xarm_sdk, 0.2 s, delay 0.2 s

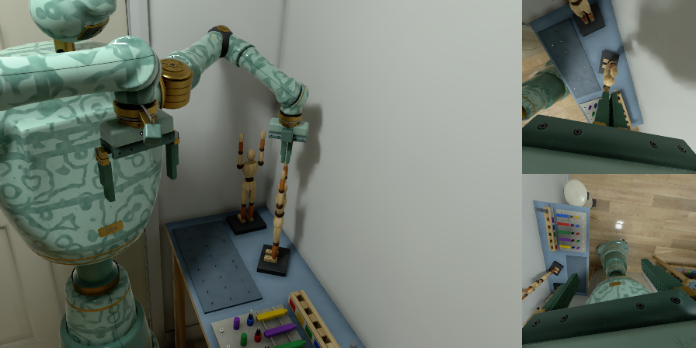R 348 -18 646, 0 1 -100, 0 -100 -1, 110. L 151 564 417, 1 0 -100, 79 61 1, 3. Base. Camera 965 -336 1080, -61 60 -51, 67 74 7
right.set_servo_cartesian([347.6, -18.3, 646.0, -179.7, 0.0, 0.0])
right.set_gripper_position(850)
left.set_servo_cartesian([151.3, 563.7, 417.1, 179.4, 0.6, 127.6])
left.set_gripper_position(23)
base.move(0.0, 0.0, 0.0)

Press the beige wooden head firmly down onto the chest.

right.set_servo_cartesian([347.7, -18.0, 645.4, -179.7, 0.0, 0.0])
left.set_servo_cartesian([151.7, 563.9, 431.2, 179.4, 0.6, 127.6])
left.set_gripper_position(642)
base.move(0.1, 0.0, 0.0)
